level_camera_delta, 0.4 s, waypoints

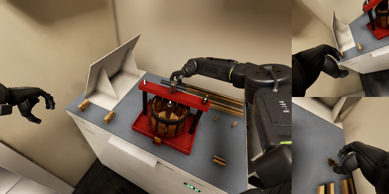R 176 495 617, 0 100 0, -49 0 87, 33, tips 12 16 104, 20 62 105, 5 62 105, -8 34 55, -18 33 50. L -299 303 245, 0 100 1, -14 1 -99, 39, tips 13 -13 105, 20 -64 105, 5 -65 105, -9 -34 55, -18 -33 50. Base. Head -17 44. Camera 556, 0 70 72, 100 0 0

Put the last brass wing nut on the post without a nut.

R497535500500502500501t500500500i500500500m500500500r499500500l500500500 L500500500500500500501t500501500i500500500m500499500r500500500l500500500 B500500500
